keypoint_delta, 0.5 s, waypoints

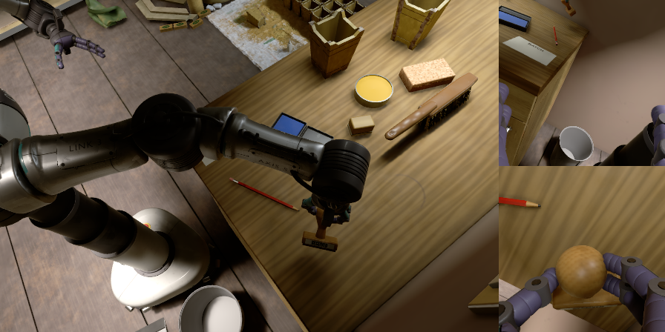R 80 516 161, 1 100 0, 96 -1 -27, 23, tips 0 -18 96, 8 17 97, -8 16 97. L -445 473 544, 68 19 -70, -63 -33 -70, 83, tips 0 50 96, 8 -49 97, -8 -49 97. Camera 628, -9 89 45, 99 10 0

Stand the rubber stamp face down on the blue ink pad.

R464502519568490559527490544t500518492i500485494m500486494 L500500500
